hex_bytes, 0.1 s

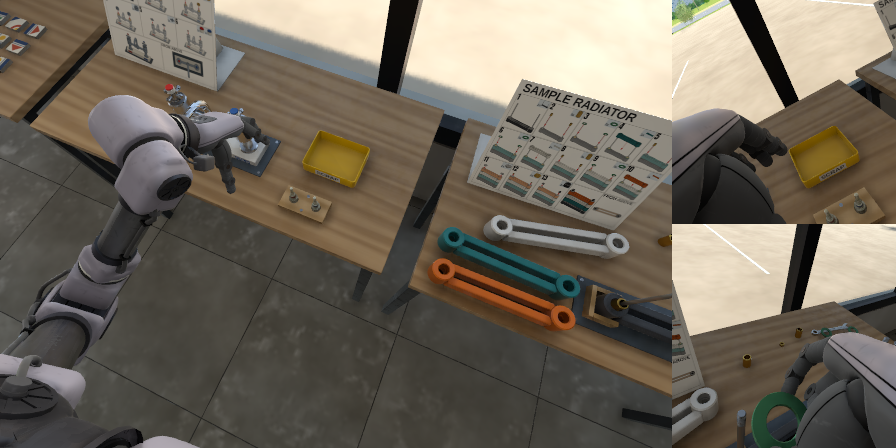R 678 572 57, -15 91 38, 97 6 24, 26, tips 16 18 109, 23 74 110, 5 45 63, -12 43 56, -28 40 51. L -170 533 333, 18 98 -8, -39 0 -92, 96, tips 15 12 123, 26 -105 124, 5 -106 125, -16 -106 122, -40 -102 103. Base. Head 23 69. Camera 869, 0 93 36, 100 0 0

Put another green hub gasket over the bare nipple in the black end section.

81180A814800800800E36800800800800800800800800800800800800800800800800800800800800800000800800800800800800800800800800800800800800800800800800800800
